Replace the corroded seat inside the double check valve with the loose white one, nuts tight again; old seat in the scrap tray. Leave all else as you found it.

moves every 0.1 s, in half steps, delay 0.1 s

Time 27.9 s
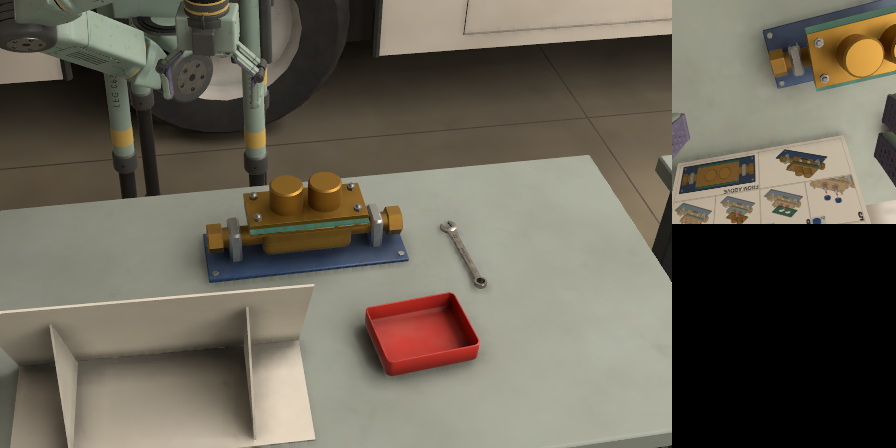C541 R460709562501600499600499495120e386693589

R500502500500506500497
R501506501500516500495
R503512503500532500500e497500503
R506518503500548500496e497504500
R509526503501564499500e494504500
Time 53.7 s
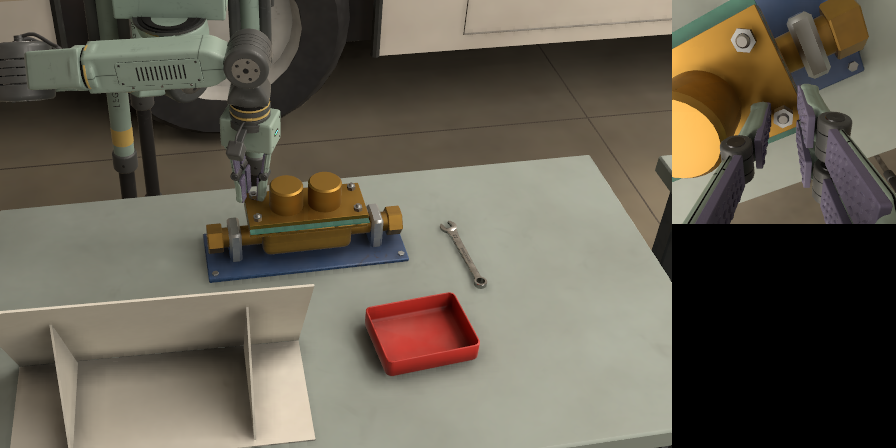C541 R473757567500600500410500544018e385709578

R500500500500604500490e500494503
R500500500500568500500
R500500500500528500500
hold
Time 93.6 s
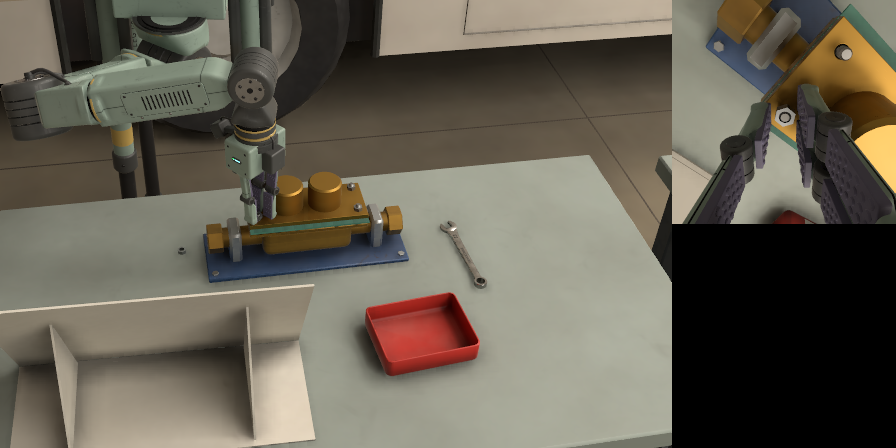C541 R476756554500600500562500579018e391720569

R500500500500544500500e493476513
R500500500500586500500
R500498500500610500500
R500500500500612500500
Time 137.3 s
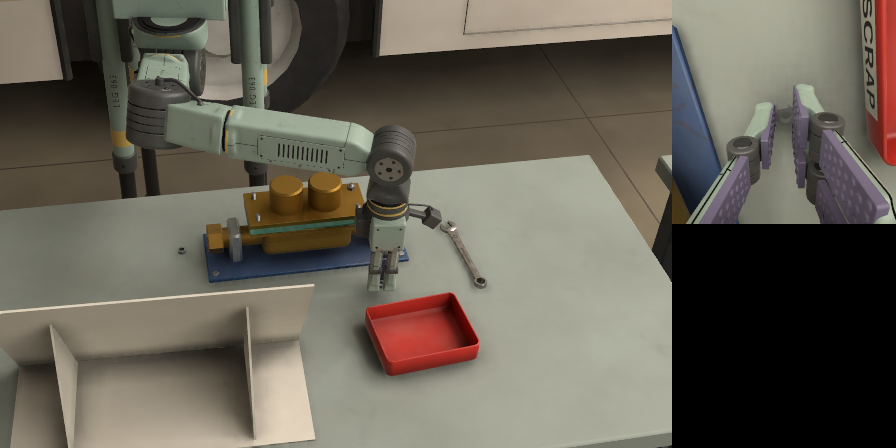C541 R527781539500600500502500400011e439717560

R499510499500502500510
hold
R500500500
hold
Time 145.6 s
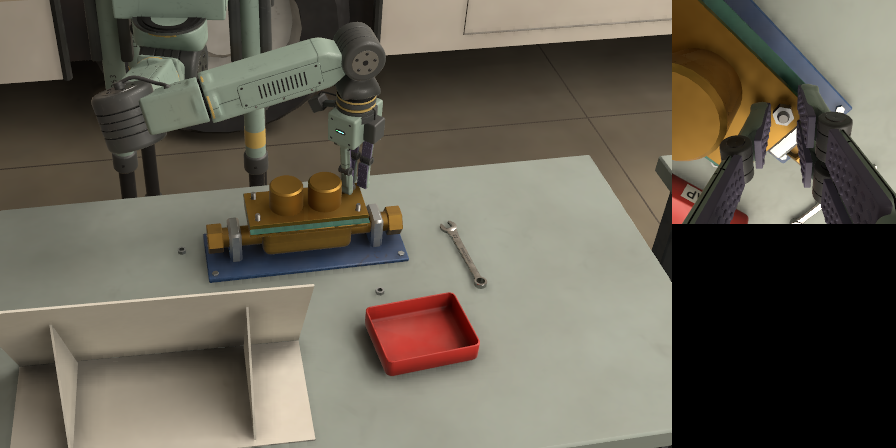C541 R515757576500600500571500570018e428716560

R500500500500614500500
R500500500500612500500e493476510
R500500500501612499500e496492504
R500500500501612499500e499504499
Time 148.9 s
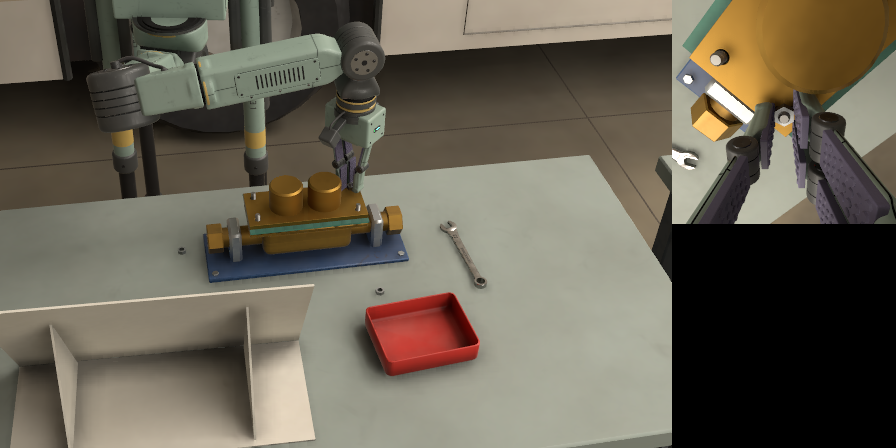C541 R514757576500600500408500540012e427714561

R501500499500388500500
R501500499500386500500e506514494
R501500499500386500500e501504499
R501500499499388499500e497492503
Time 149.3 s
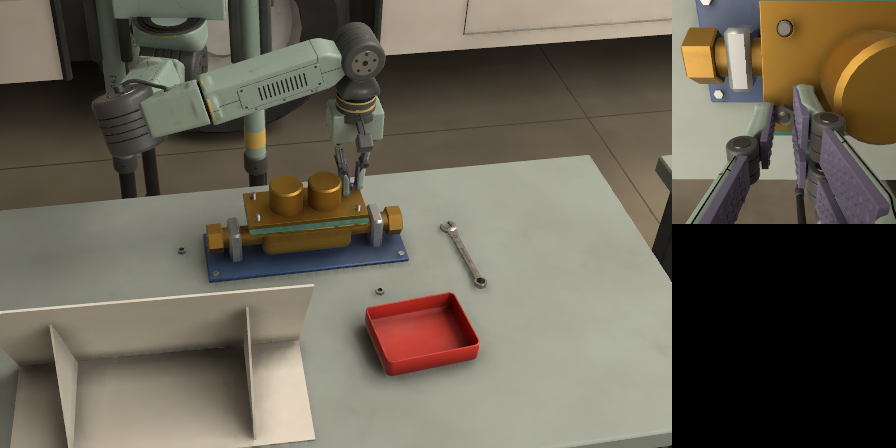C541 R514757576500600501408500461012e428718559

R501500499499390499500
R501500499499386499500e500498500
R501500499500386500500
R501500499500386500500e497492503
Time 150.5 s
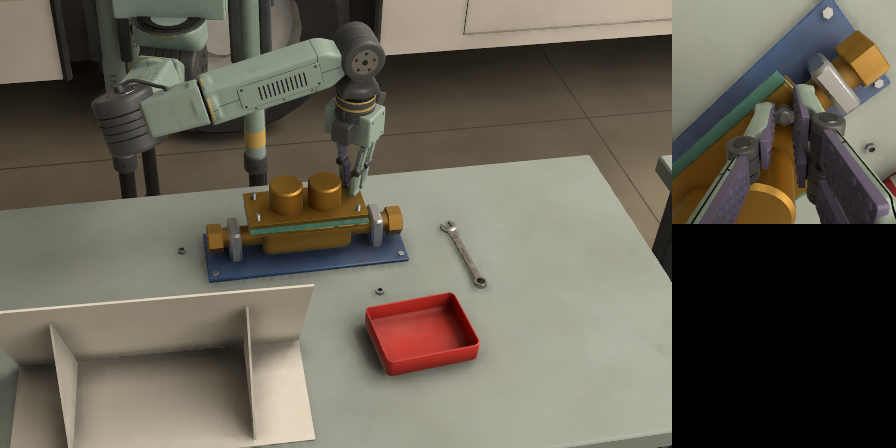C541 R514757576500600500594500467012e428718559

R501500501500386500500e500500500
R501500501500384500500e503508497
R501500501500386500500e500500500
R501500501500388500500e500500500
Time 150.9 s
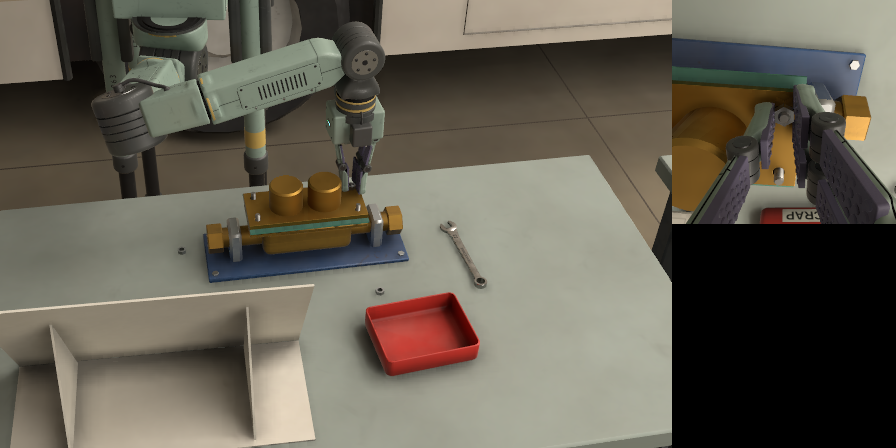C541 R514757575500600500589500546012e429719559

R501500501500394500500e497492503
R500500500500400500500
R500500500500434500500
R500500500500468500510
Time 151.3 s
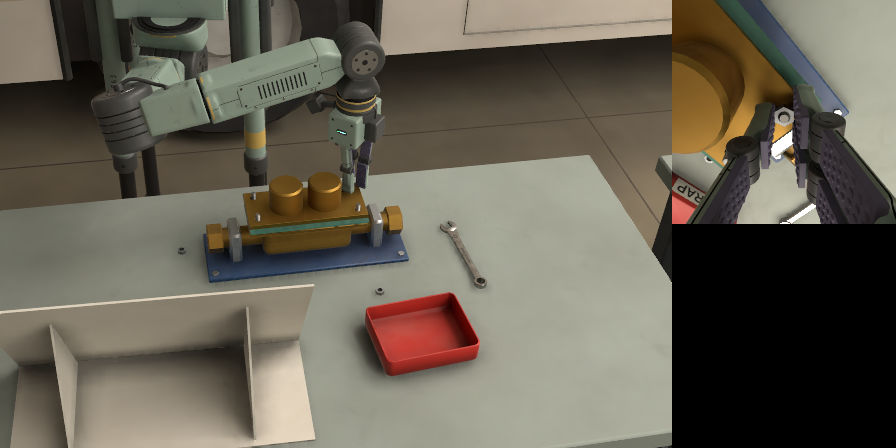C541 R514757576500600500536500593012e429720559

R500500500500490500506
hold
hold
R500500500500508500500
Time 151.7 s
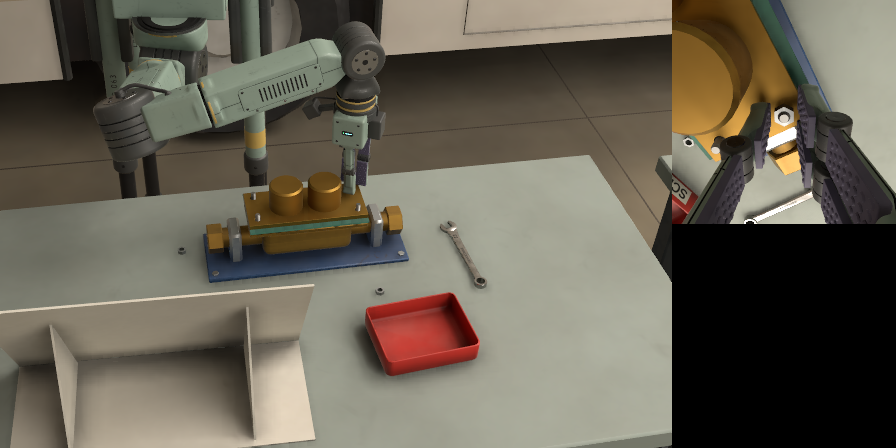C541 R515757576500600500529500596018e429720559

R500500500500544500500
R500500500500586500500
R500498500500606500500e486454517
R500500500500614500500
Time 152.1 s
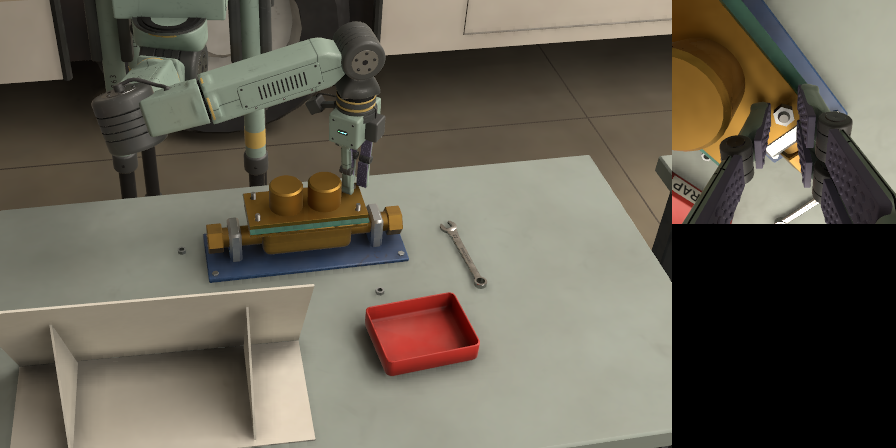C541 R515757576500600500564500577018e427715561

R500500500501614499500
R500500500501614499500e494486506
R500500500500614500500e499496501
R500500500500612500500e501504499
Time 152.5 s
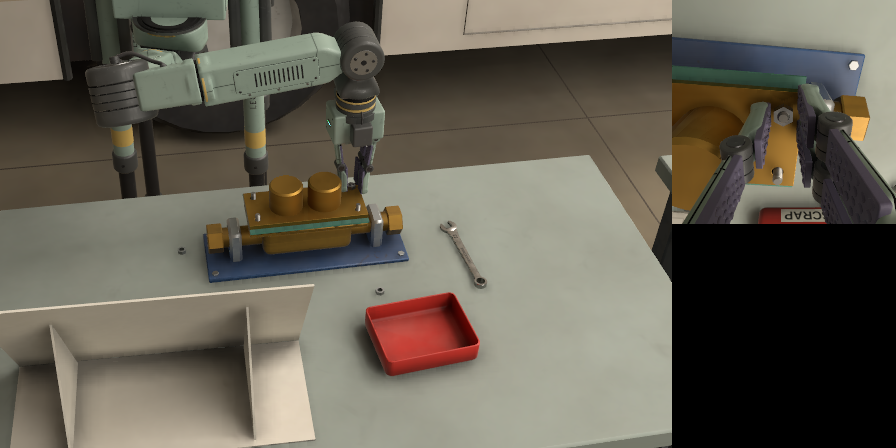C541 R515757576500600500600500508018e426710563

R500500500500614500500e501506499
R500500500500614500500e500500500
R500500500500614500500e500500500
R500500500500614500500e499496501
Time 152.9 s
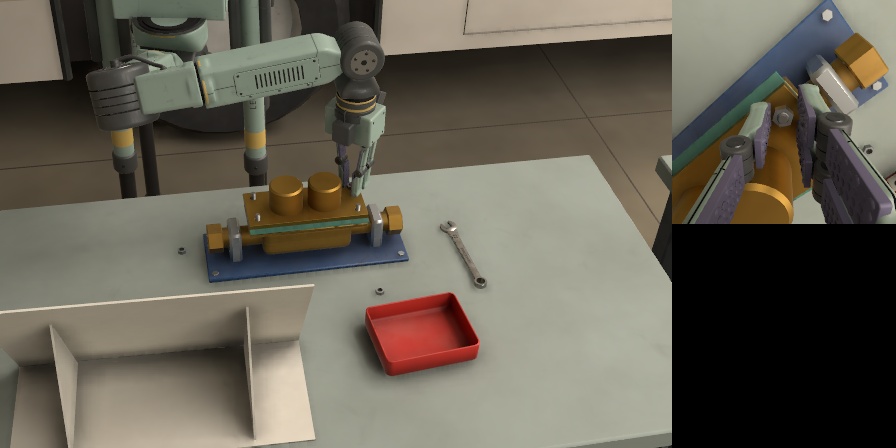C541 R515757575500600500575500434018e426710563

R500500500500612500500e501510496
R500500500500610500500e500498500
R500500500500612500500e500504497
R500500500500614500500e497492503
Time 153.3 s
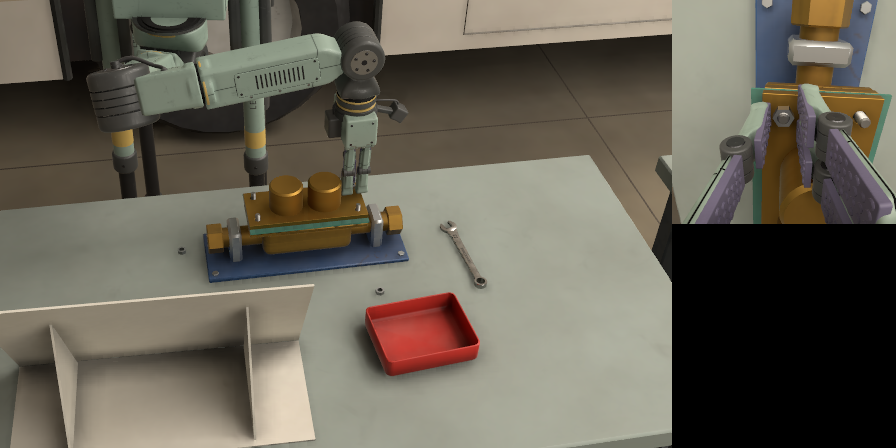C541 R515757575500600500504500400018e426710563

R500500500500614500500e500502500
R500500500500612500500e499500501
R500500500500614500500e500508497
R500500500500614500500e499496501
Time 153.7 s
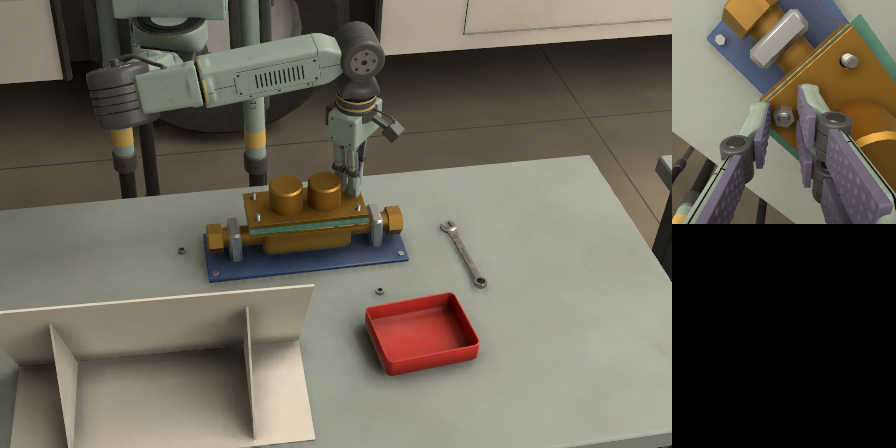C541 R515757576500600500430500428018e426710563

R500500500500612500500e500500500
R500500500500614500500e499494501
R500500500500612500500e499502499
R500500500500612500500e500506497
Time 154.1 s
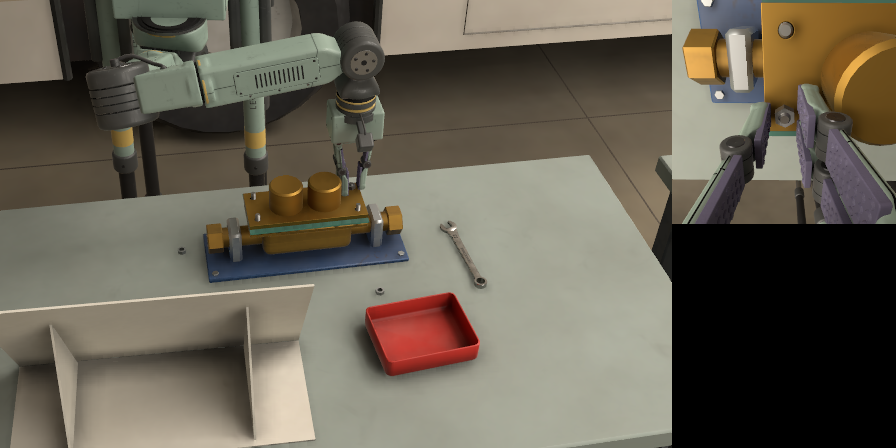C541 R515757575500600500400500500018e426710563

R499500501500612500500e500502500
R500500500500604500489
R500500500500570500500
hold
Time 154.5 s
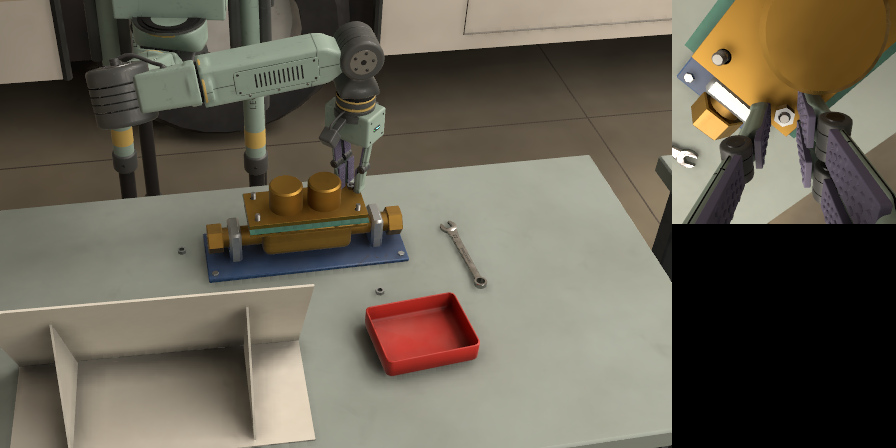C541 R515757576500600500427500569016e426707564

R500500500500506500500
hold
hold
hold
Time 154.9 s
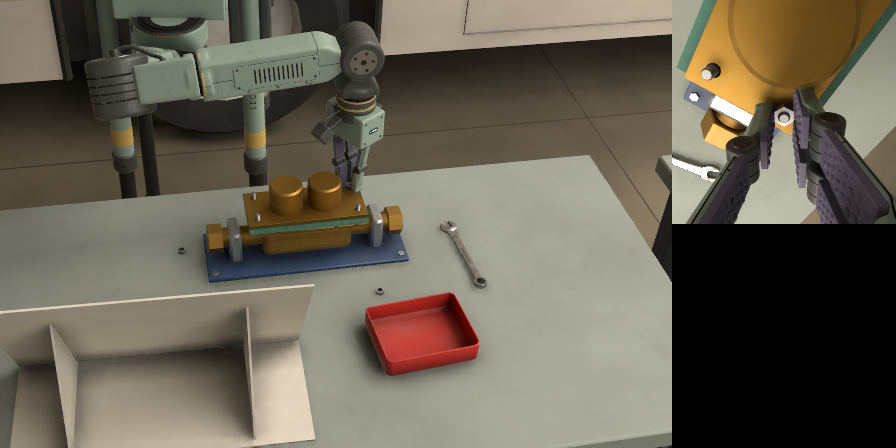C541 R515757576500600500432500573012e425707564

hold
R500500500500454500500
R500498500500410500500e508542480
R500498500500390500500
R501498499500388500500
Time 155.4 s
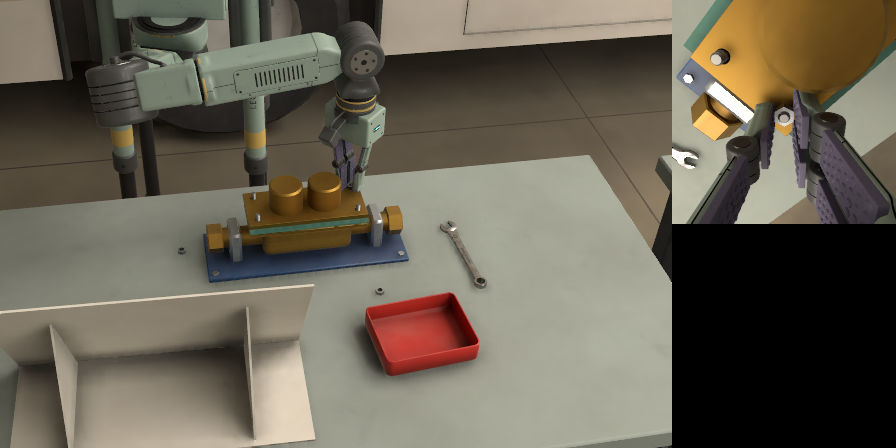C541 R514757576500600500408500540012e427713561

R501498499500388500500
R501500499500388500500e504518493
R501500499500386500500
R501500499500390500500e499496501
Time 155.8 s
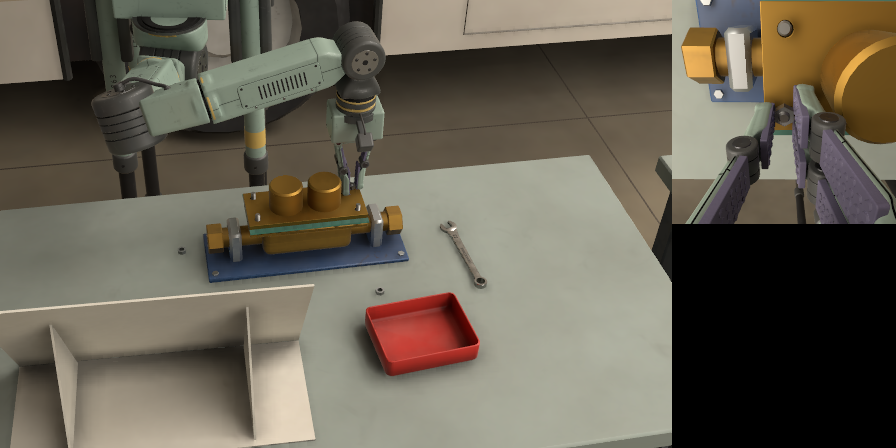C541 R514757576500600500408500462012e429719559

R501500499501386499500
R501500499500388497500e499498501
R501500499499388499500e499496501
R501500499499386499500e497490503
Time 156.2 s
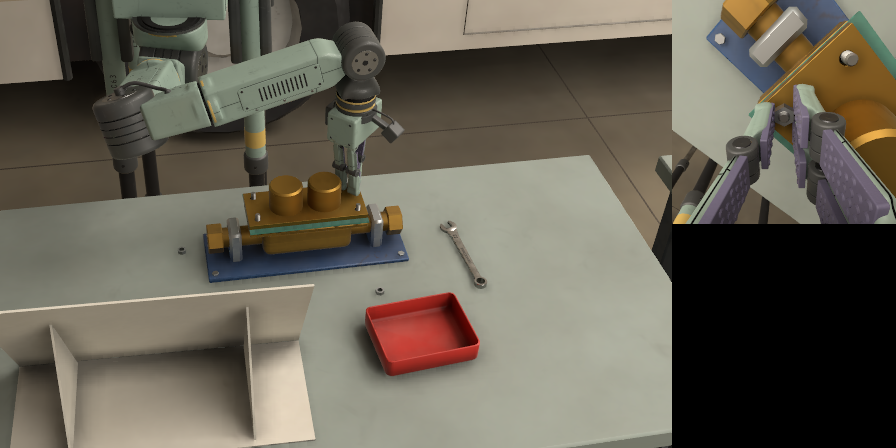C541 R514757576500600500463500407012e428719559

R503500500500386500500e500498500
R503500500500388500500e499496501
R503500500500388500500e500500500
R503500500501386499500e501506499
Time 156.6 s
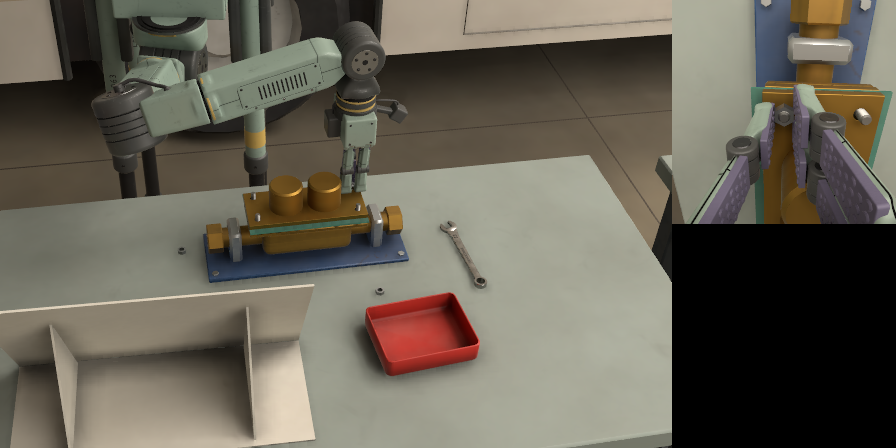C541 R514757576500600500541500409012e429718559

R503500500501386499500e500500500
R501500501501386499500e500502500
R501500501499384499500e499494501
R501500501500388500500e500500500
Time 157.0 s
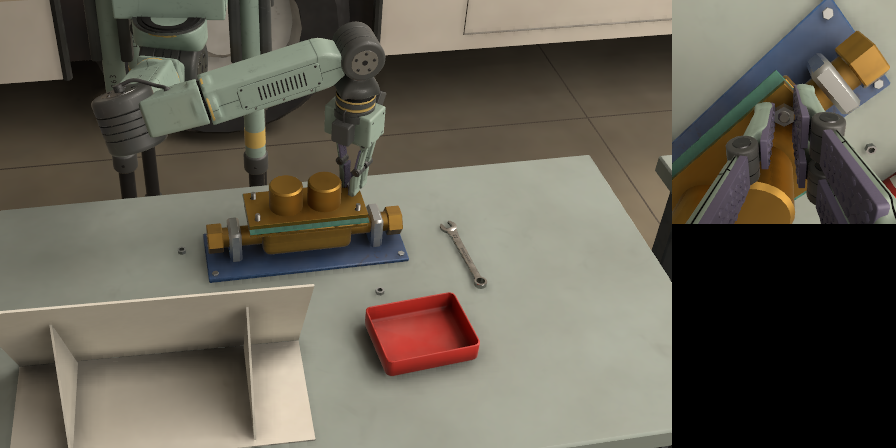C541 R514757575500600500594500467012e428719559

R501500501500386500500e499494501
R501500501500388500500e500500500
R501500501500388500500e499494501
R501500501500386500500
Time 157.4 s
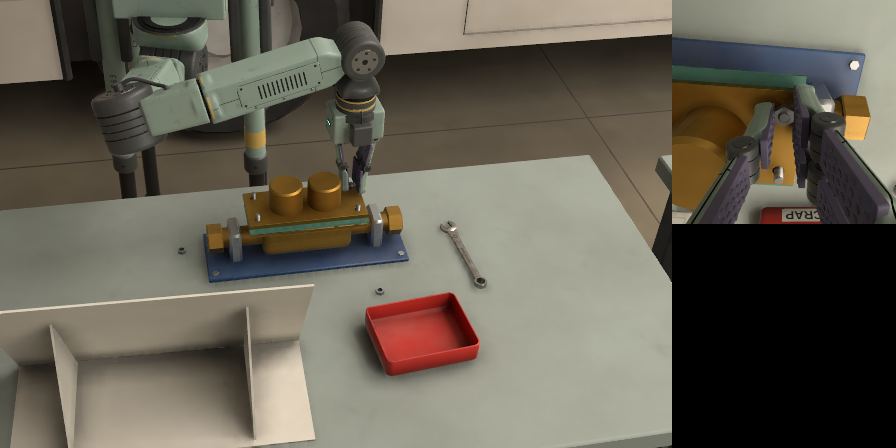C541 R514757575500600500589500545012e428718559

R500500500500390500500e499498501
R500500500500402500500e499498501
R500500500500436500500
R500500500500468500510
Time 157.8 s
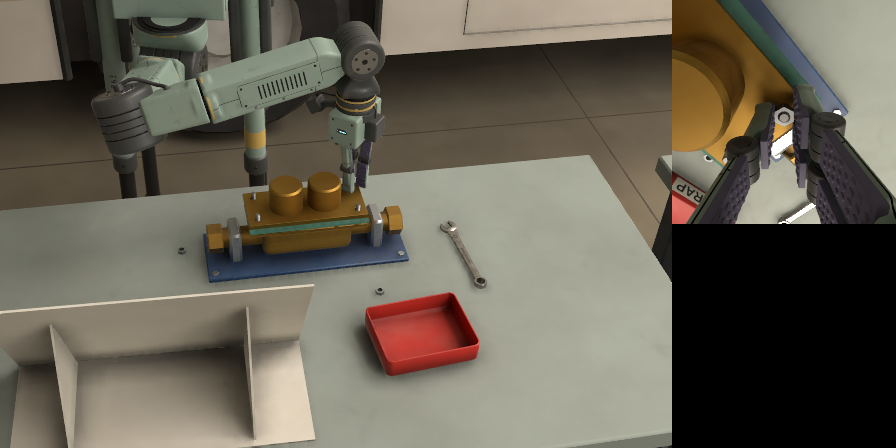C541 R515757576500600500537500593012e429719559

R500500500500488500506
hold
hold
R500500500500508500500
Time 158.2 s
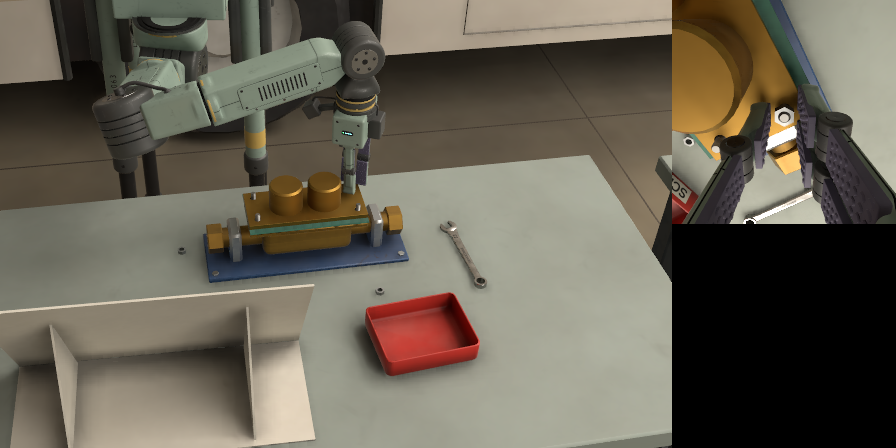C541 R515757576500600500528500596018e429719559

R500500500500546500500
R500500500500586500500
R500498500500606500500
R500498500501612499500e486452520
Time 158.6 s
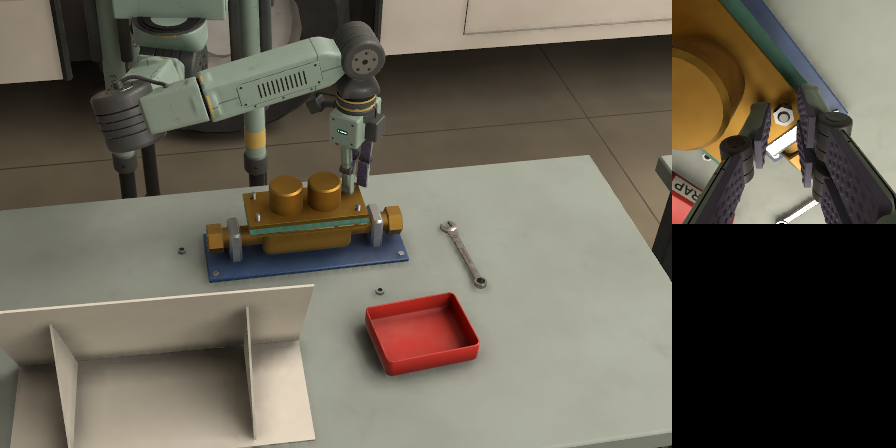C541 R515757576500600500563500577018e427714561

R500500500501614499500e490470513
R500500500500616500500e496484507
R500500500501614501500e500500500
R500500500500612500500e499498501
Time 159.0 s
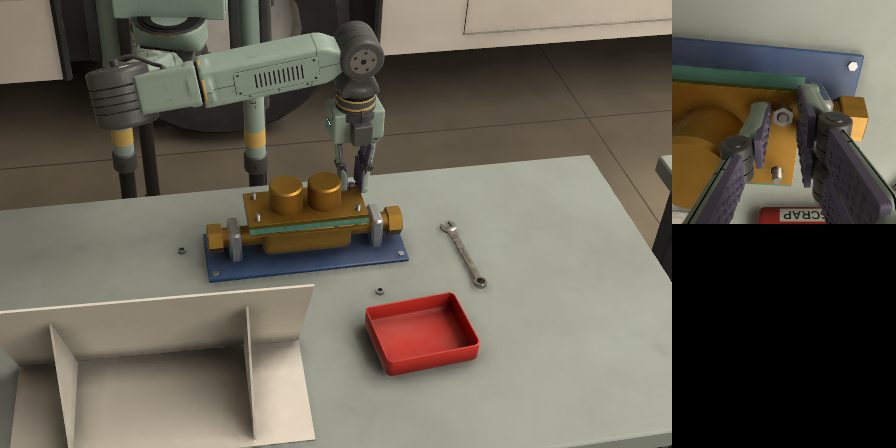C541 R515757576500600500600500507018e426710563

R499500501500612500500e500508497
R500500500500614500500e499498501
R500500500500612500500e500504497
R500500500500612500500
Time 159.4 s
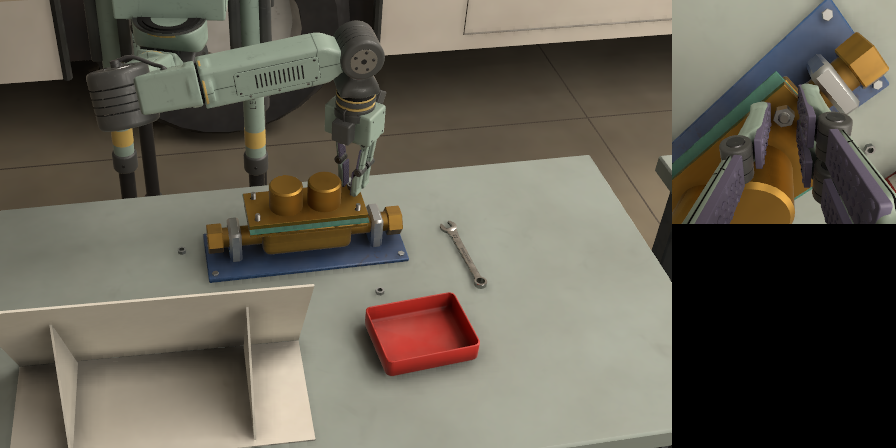C541 R515757576500600500575500434018e426710563

R500500500500614500500e499502499
R500500500500610500500e501504499
R500500500500612500500e501510496
R500500500500612500500e499496501
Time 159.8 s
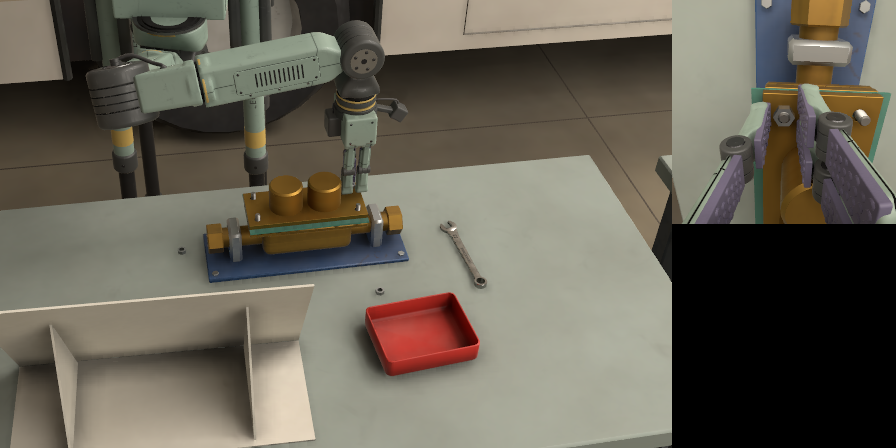C541 R515757576500600500504500400018e426710563

R500500500500614500500e500500500
R500500500500612500500e497494503
R500500500500614500500e500500500
R500500500500614500500e500504497
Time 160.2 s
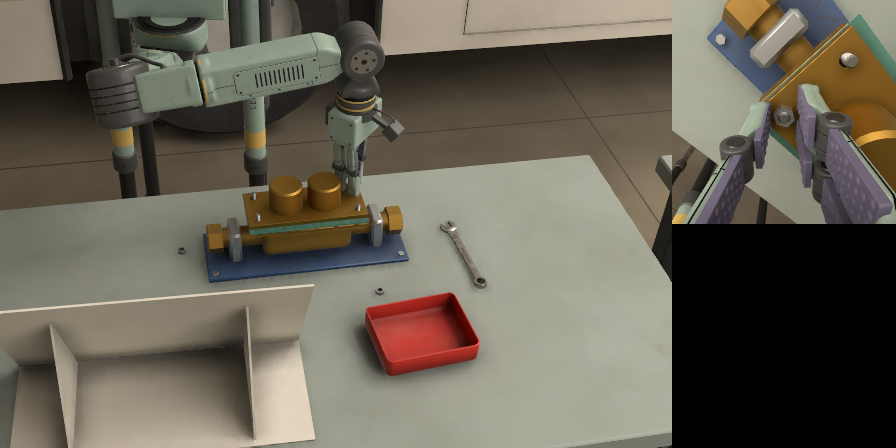C541 R515757576500600500431500428018e426709563

R500500500500612500500e501502499
R500500500500610500500e500500500
R500500500500614500500e499498501
R500500500500616500500e500508497
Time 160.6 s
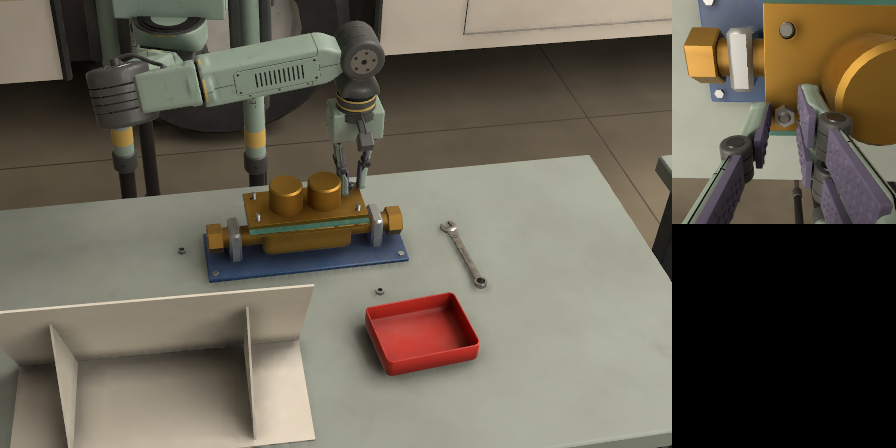C541 R515757576500600500400500500018e426710563

R500500500500612500500e500496503
R500500500500604500489
R500500500500568500500
R500500500500528500500
